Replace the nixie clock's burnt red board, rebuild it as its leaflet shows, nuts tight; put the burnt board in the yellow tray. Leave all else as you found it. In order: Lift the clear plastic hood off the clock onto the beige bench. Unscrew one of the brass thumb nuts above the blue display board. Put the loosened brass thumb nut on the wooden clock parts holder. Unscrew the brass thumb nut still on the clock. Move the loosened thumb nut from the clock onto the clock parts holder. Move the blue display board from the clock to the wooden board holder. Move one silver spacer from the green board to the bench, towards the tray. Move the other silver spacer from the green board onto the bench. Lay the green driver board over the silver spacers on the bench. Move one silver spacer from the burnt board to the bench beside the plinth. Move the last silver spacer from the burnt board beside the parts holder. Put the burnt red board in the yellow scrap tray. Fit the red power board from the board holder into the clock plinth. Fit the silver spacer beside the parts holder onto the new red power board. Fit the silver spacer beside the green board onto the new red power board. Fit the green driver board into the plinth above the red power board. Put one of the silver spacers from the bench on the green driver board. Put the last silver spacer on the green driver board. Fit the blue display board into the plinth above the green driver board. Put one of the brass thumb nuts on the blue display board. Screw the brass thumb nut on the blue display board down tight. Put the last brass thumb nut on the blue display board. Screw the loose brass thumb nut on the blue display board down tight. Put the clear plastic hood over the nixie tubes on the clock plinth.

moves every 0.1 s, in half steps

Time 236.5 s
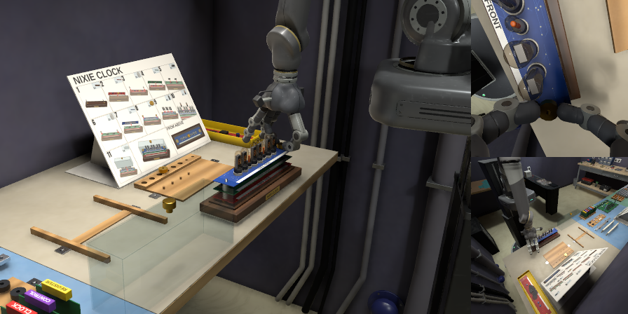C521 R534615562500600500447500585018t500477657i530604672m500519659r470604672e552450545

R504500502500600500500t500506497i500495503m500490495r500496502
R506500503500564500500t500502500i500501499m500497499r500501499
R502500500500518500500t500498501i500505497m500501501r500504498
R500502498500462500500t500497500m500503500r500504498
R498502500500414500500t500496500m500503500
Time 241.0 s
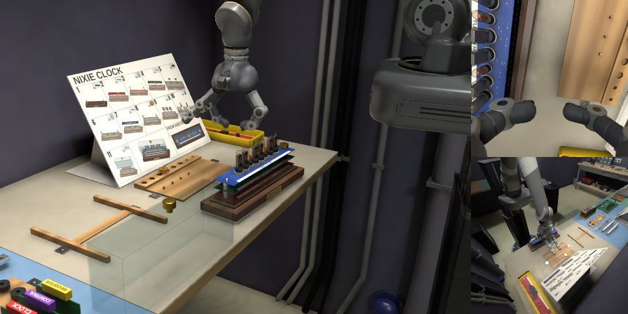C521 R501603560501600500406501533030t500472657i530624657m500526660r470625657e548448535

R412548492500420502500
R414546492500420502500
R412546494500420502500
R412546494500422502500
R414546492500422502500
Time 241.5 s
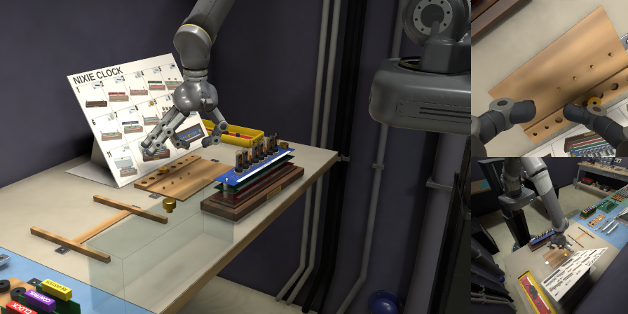C521 R477616558501600500410501457030t500472657i530624657m500526660r470625657e534466544

R414546492502422502500
R416544493502424502500
R430536494500436502500
R448528496500452502500
R474514499500474502500
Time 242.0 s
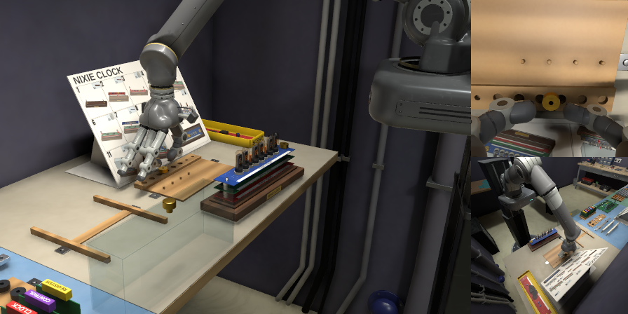C521 R458627556501600500450500413030t500472657i530624657m500526660r470625657e525484548

R492504499
Rt500499500
hold
hold
R502512500
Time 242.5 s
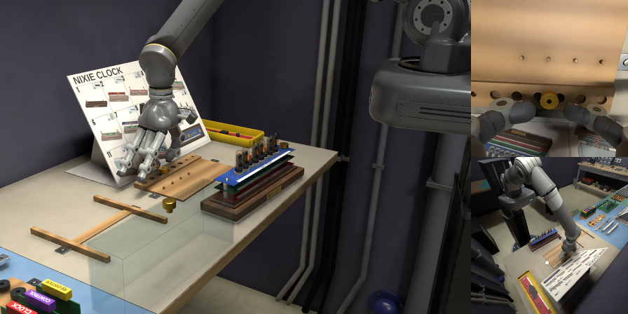C521 R457627556500600500451500413031t500472657i530624657m500526660r470625657e524485549

R502524498
R500526498
R500520500
hold
hold
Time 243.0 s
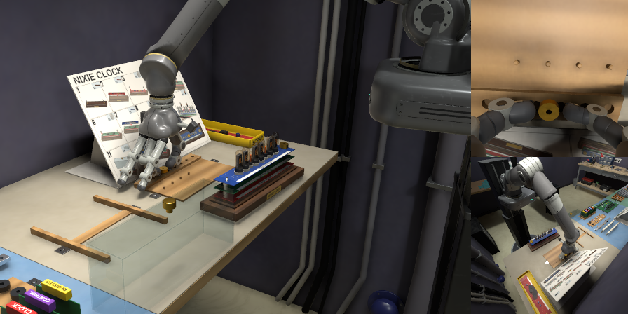C521 R458632556500600500450500413031t500472657i530624657m500526660r470625657e523489549

R500500500
Rt500505500m500495500
hold
hold
Rt500503500m500495500
hold
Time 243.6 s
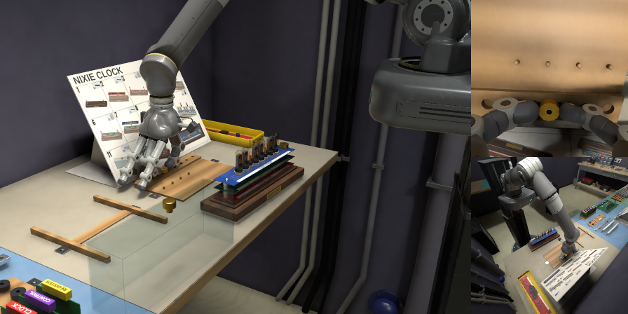C521 R458632556500600500450500413022t500476658i530624657m500521660r470625657e523489549

Rt500498500m500499500
Rt500500499i500498501m500498498r500499501
Rt500502498i500493506m500495497r500495504
Rt500504498i500492506m500494497r500491507
Ri500492506r500492506
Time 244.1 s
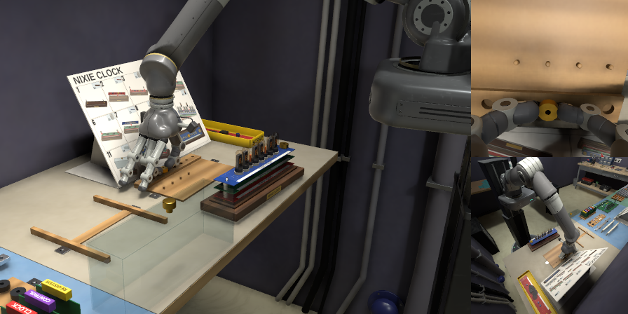C521 R458632556500600500450500413019t500476657i530619662m500519659r470619662e523489549

Rt500505499i500492506m500494498r500492506
Ri500492505r500492505
Ri500492505r500492505
Ri500492505m500493498r500492505
Rt500505498i500492505r500492505
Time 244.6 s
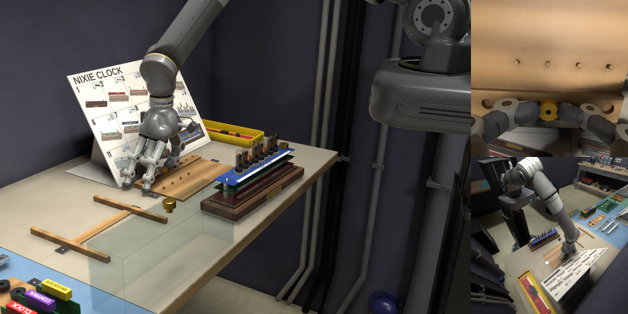C521 R458632556500600500450500413018t500477657i530607670m500519659r470607670e523489549

R500492500i500492505r500492505
R500476500i500491504r500491504
R502452498
R509428493500504500500i500496502r500495502
R521424476500512500500
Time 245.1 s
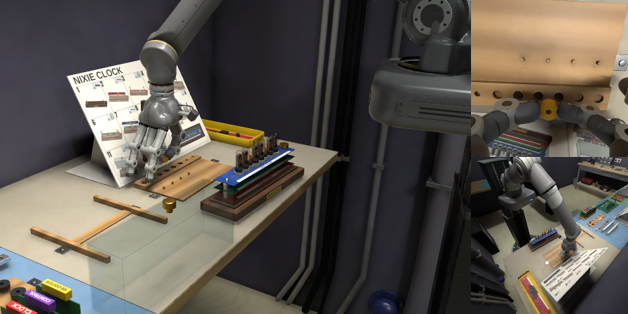C521 R458622555500600500449500414018t500477657i530595676m500519660r470596675e526481548

R540442450500522500500
R556458434500530500500
R560466430500532498500
R560468430498532498500
R560468430498534500500
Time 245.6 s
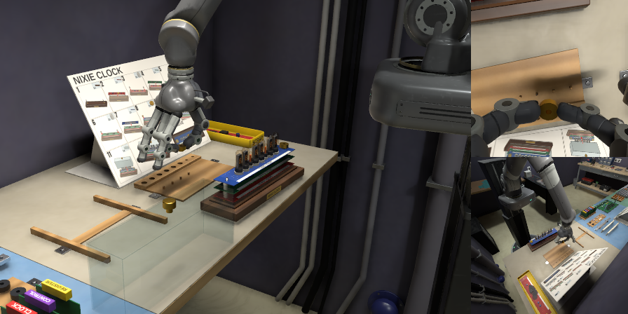C521 R473609538499600500428500431018t500477657i530595676m500519660r470595676e533462536

R560468430500534498500
R560468428500532498500
R560468428498532498500
R562468432498532498500
R560472432500532500500
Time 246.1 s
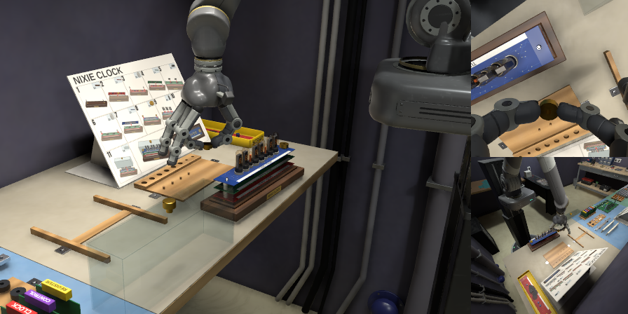C521 R490600519499600500410499457018t500477657i530595676m500519660r470595676e542447521

R558484432500532498500
R546512445498526498500
R523552472
R507568495500502498500
R498554500
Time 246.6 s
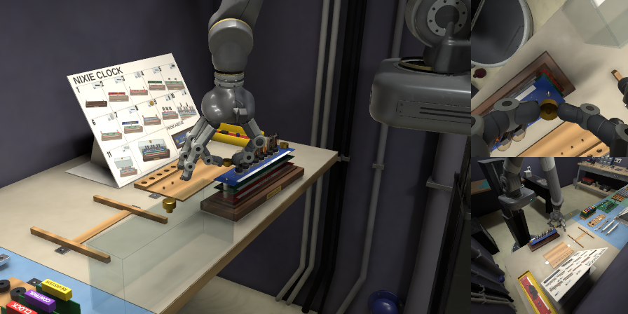C521 R499608507500600500403500475018t500477657i530595676m500519660r470595676e539448511

R500532500
R502512500
hold
hold
hold
R502502500
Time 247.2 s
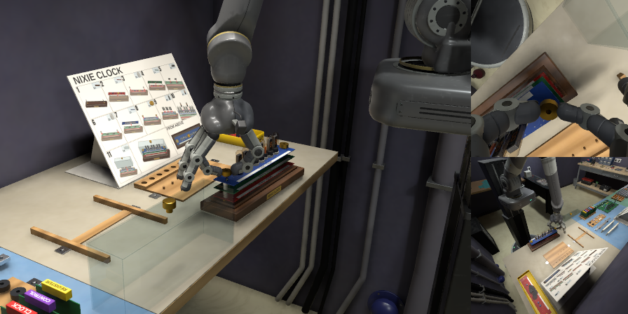C521 R499612507500600500403500474018t500477657i530595676m500519660r470595676e536451511

R504506500
R504506500
R502504500
R500504500
R500506500
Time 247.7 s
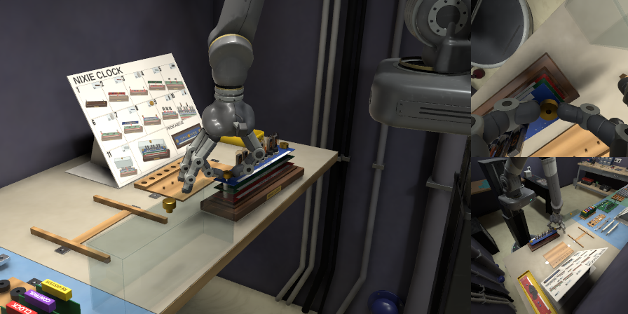C521 R500613507500600500403500474018t500477657i530595676m500519660r470595676e535452511

hold
R500500500
hold
Rm500492496
hold
R500502500
R500504502500508502500
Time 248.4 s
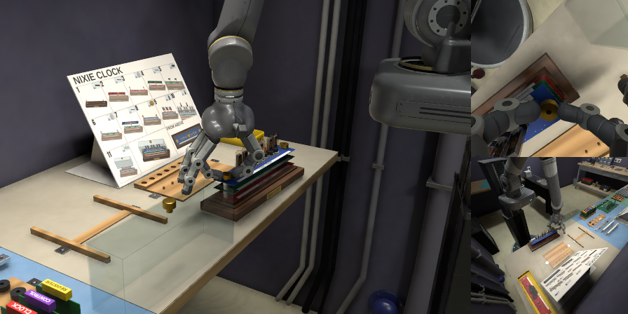C521 R500614507500600500403500475018t500477657i530595676m500519660r470595676e534452511

R500502502500546502500
R500502502500588500500
R500502504498606500500
R500502504498608500500
R502502504500608500500
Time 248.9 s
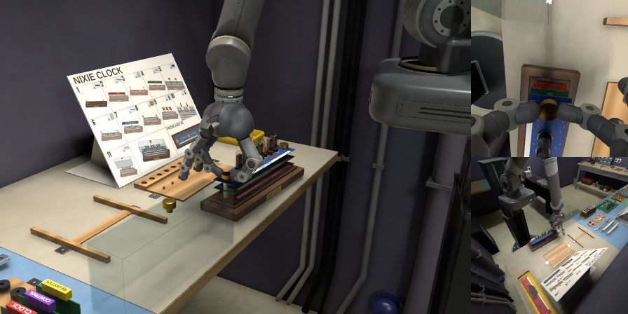C521 R500614508500600500419500558018t500477657i530595676m500519660r470595676e534452505

R502502502500606500500
R502502502500606500500
R504502502500600500500t500503499m500494497
R502500502500566500500t500501500m500498499
R502502502500520500500t500499500m500501500
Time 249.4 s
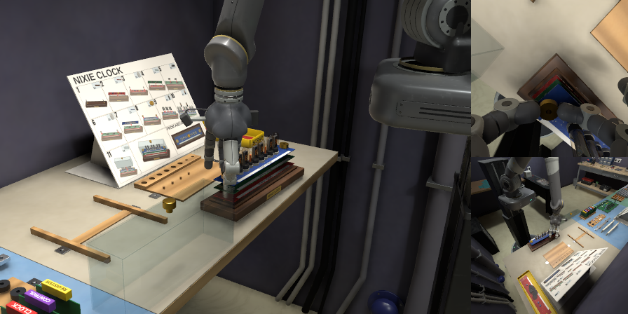C521 R500614508500600500486500599019t500477657i530595676m500519660r470595676e533453496

R502502502500460500500t500498500m500502500
R502500500500412500500t500497500m500503500
R500500500500394500500t500496500m500504500
R496500498500400500500
R488502483500438500500t500499500i500504498m500503500r500504498
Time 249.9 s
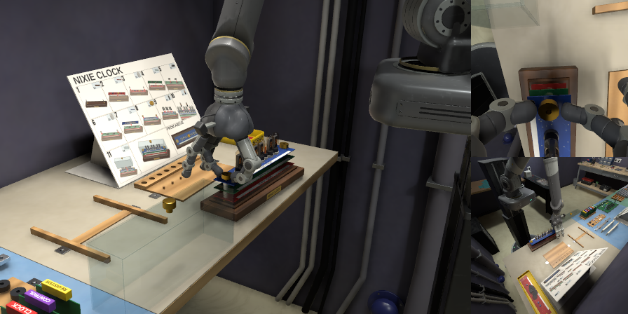C521 R499614507500600500420500559028t500473657i530595676m500524660r470595676e533452503

R483502468500478500500i500516491r500515492
R506502466500496500500i500517491r500517491
R529502477i500516490r500516490
R522500502i500515489r500514490
R505498525i500511491r500512491
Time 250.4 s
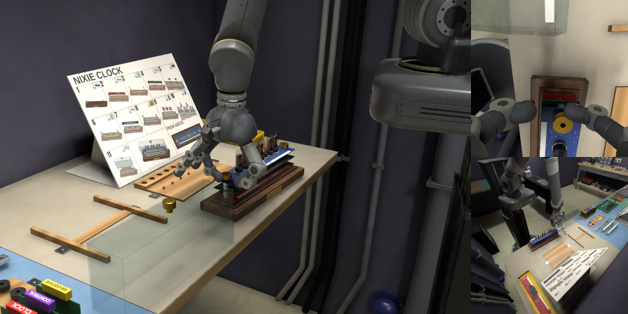C521 R501615502500600500416500555031t500473657i530619662m500527660r470617663e534452500

R508500535t500499501
R520500534
R532500524m500496499
R530500515
R489500529m500494499
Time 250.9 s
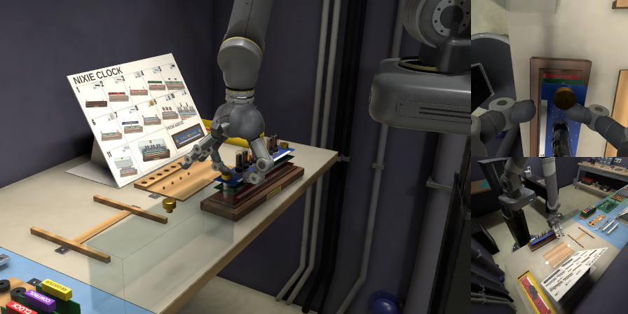C521 R505615509500600500417500555032t500472658i530623658m500527661r470623659e535451505

R447500542m500494498
R458502517m500498499r500501499
R490500481i500501499m500501500
R494498461r500501499
R478500461t500502499
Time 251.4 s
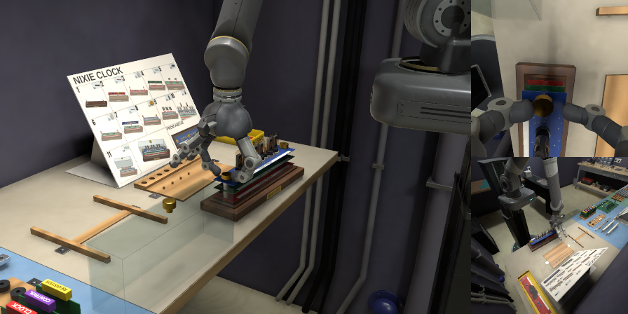C521 R499615510500600500417500555031t500470659i530624658m500525660r470624658e533453506

R464500478
R467500488t500503498
R511500475t500504498
R556500464t500505498
R548498485t500502500
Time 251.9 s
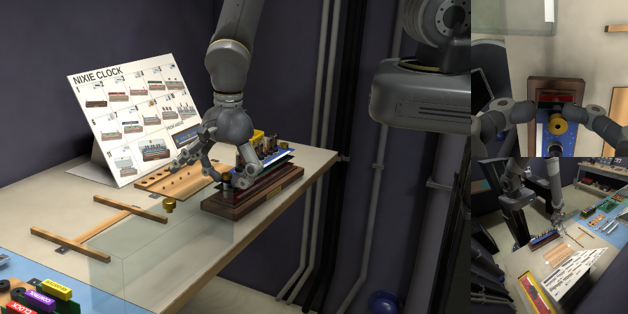C521 R501615502500600500417500555030t500473657i530624657m500527660r470624657e533453500

R514498518t500500501
R508502535
R518502536m500497499
R532500522t500499500
R531498513m500495499
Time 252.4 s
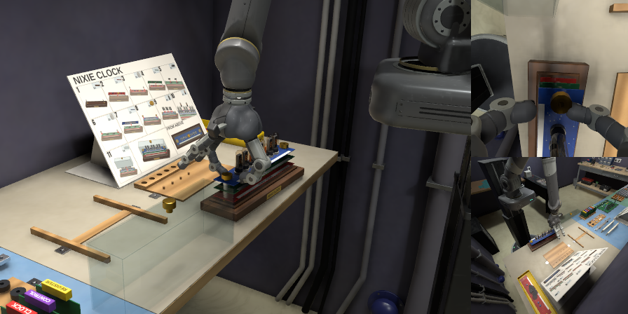C521 R504615508500600500417500555033t500473658i530624657m500529661r470624657e534452504

R489500529m500494498
R447500544m500494498
R458500519m500498499
R490500481m500501500
R494500459
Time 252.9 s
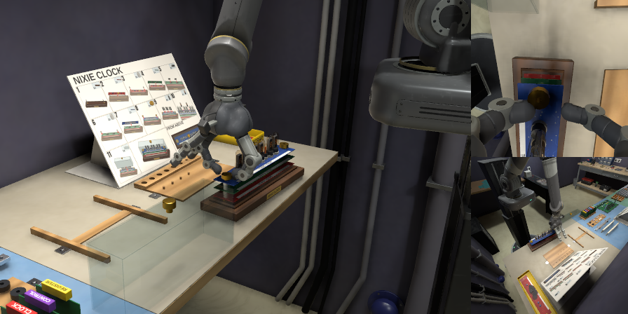C521 R499615511500600499417501555030t500471658i530624657m500524660r470624657e533453507

R478500459
R464500476t500502499
R467500488
R511500477t500504499
R556500464
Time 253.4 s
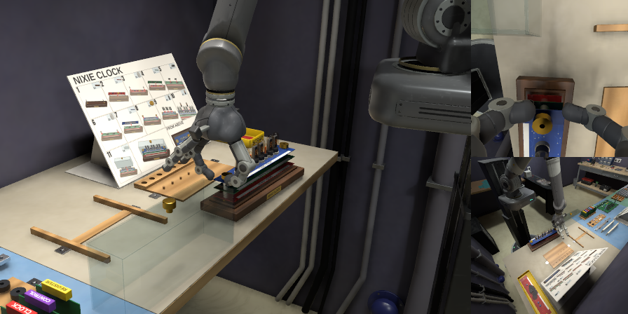C521 R498615503500600500417500556029t500472658i530624657m500525660r470624657e532454501

R546498483
R514498518t500499500i500501500
R508502535t500499500
R520500536
R532498522m500496499
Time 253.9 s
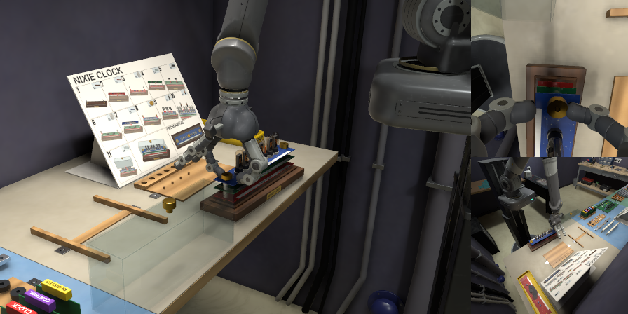C521 R503615508500600500417500555033t500472658i530625657m500529661r470624657e534452504

R529500513
R487502529m500494498
R447500544m500494498
R460500520m500498499
R492500481m500501500
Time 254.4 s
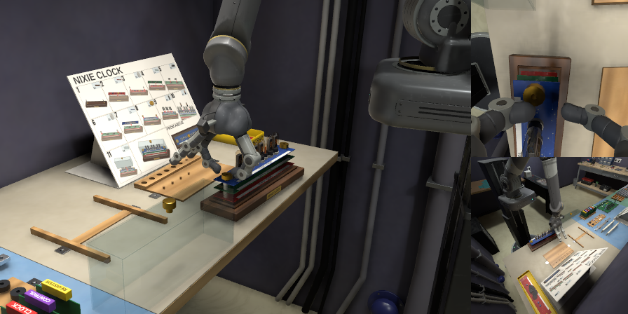C521 R499615514501600499417501556029t500472658i530625657m500524659r470624657e533453508

R494498459
R478500459t500501500e495504475
R464502476m500501501e492508485
R463500490t500503499e491510491
R490498485e497502488
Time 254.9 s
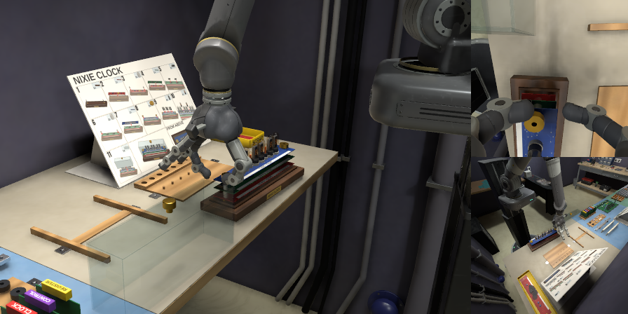C521 R493615506500600500417500556032t500470659i530625657m500526660r470624657e532454503

R522500480e508492487
R534500500e510490503
R532500524t500501500
R517500524t500499500
Rt500499500
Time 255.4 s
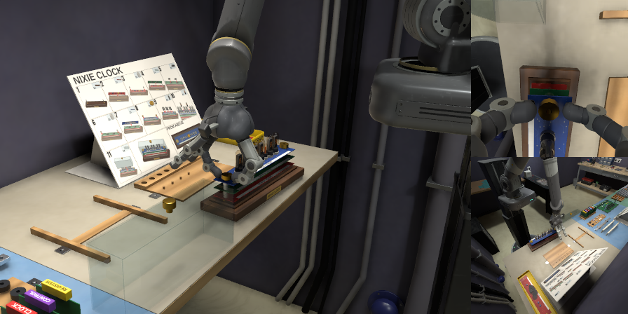C521 R500615508500600500417500556030t500473658i530625657m500526660r470624657e533453505

hold
hold
R490500485
R481500470
R502500466
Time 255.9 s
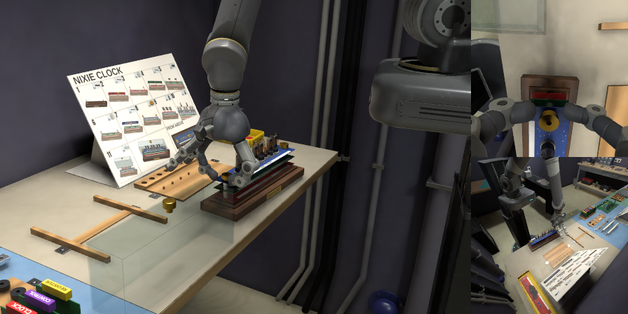C521 R498615503500600500417500556030t500472658i530625657m500526660r470624657e533453502

R529500475
R524500503
R505500527
R506500535m500498499
R519500532
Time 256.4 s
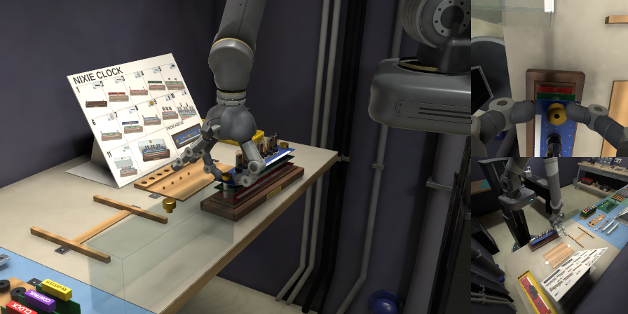C521 R502615506500600500417500555033t500472658i530625657m500529661r470624657e534452503

R532500522m500496498
R530500515m500495498
R489500531m500493498
R447500542
R458500517m500498499
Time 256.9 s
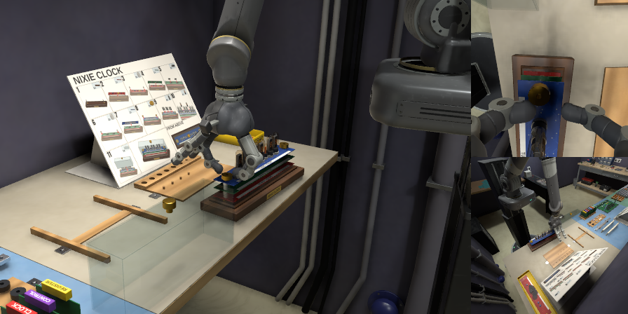C521 R499615514500600500417500556029t500471658i530625657m500524659r470624657e533453509

R490500481m500501500
R492498461m500502501
R478500461t500502500
R464500478
R467500488t500504499
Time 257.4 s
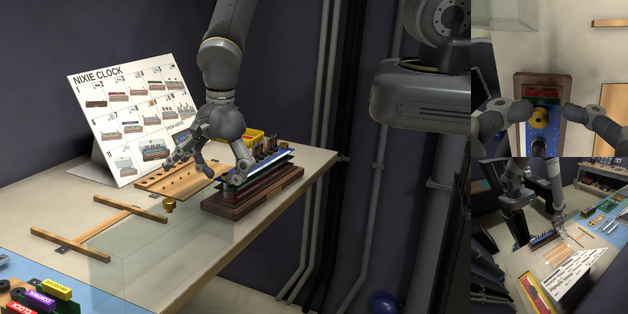C521 R496615507500600500417500556032t500469659i530625657m500525660r470624657e532454504

R511500475
R554500464t500505498
R546498485t500502499
R514498518t500499500
R508502535m500498499
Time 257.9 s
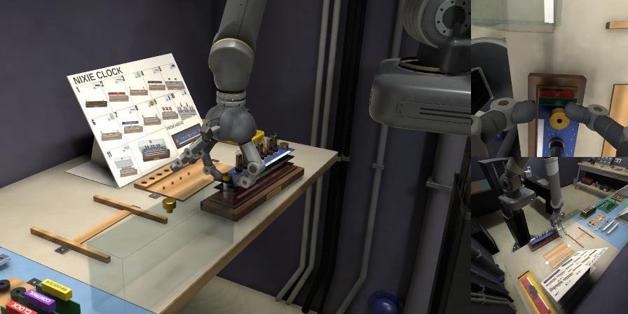C521 R501615503500600500417500555031t500473657i530625657m500528661r470624657e534452501

R518502534
R532500522m500496498
R529500513
R487500529m500494498
R447500542m500494498
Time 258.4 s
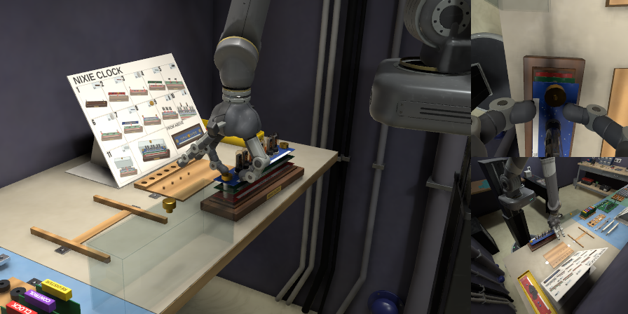C521 R502615512500600500417500556029t500472658i530625657m500525660r470624657e534452507

R460500520m500498500
R490500481m500501500
R492498461t500501500m500502501r500501500
R478500459
R464500476
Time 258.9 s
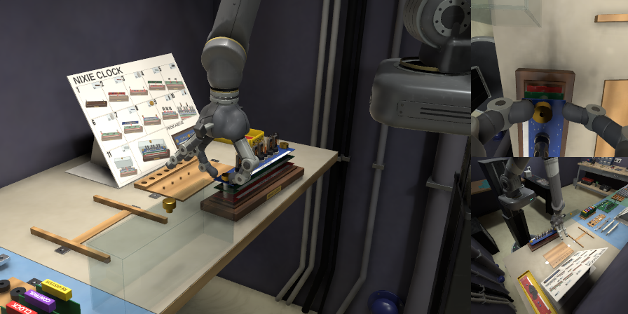C521 R498615508500600500417500555032t500470659i530625657m500525660r470625656e533453505

R467500488t500503499
R511500475t500504499
R554500464t500505499
R546498485t500502499
R514498518t500500499
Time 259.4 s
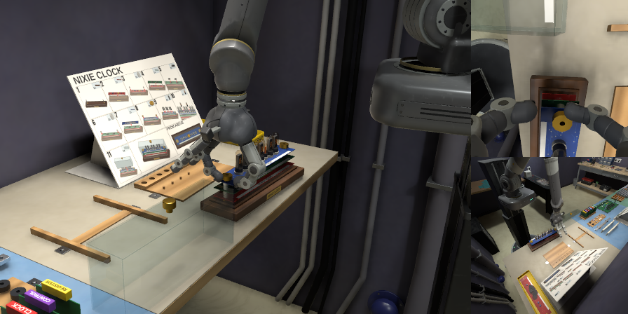C521 R501615502499600500417499555031t500473658i530625657m500528661r470624658e534452500

R508502535t500499500
R518502534m500497499
R532498522
R529500513m500495498
R487500529
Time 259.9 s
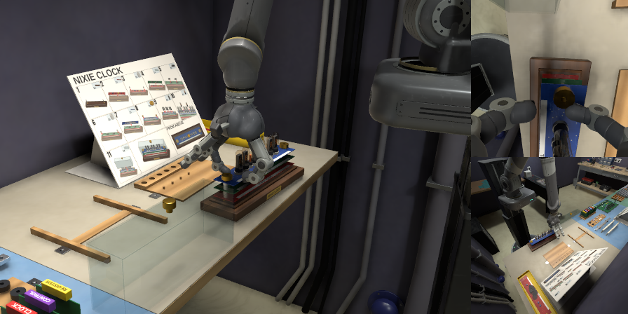C521 R505615509500600500417500556031t500473658i530625657m500527661r470624658e535451506

R447500542m500494497
R460500518m500499499
R492500481m500501501
R492498461
R476500459
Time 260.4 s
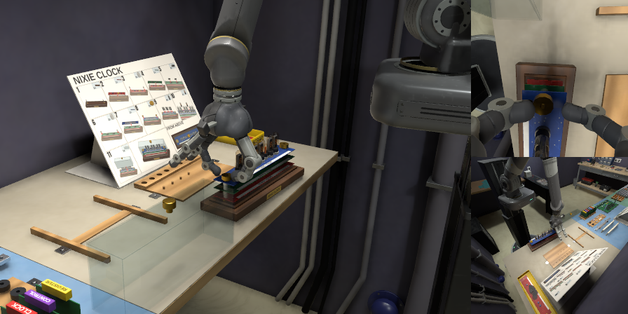C521 R498614509500600500417500556031t500470658i530625657m500525660r470624658e533453506

R464502476m500501500
R467500488t500503499
R511500477
R556500464t500504499
R546498485t500502500
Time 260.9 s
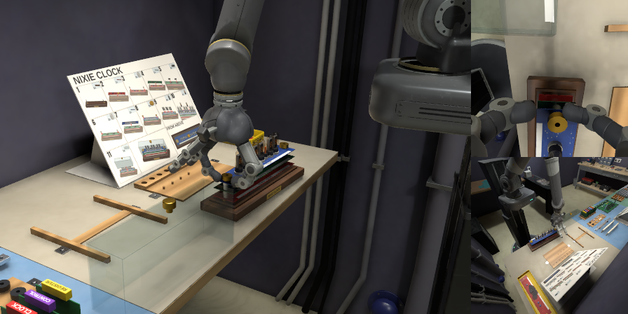C521 R501615502500600500417500555031t500473658i530625657m500527660r470624658e533453501

R514498518t500500501
R506502535t500499500
R518502534m500497499
R532500522
R529500513m500495499
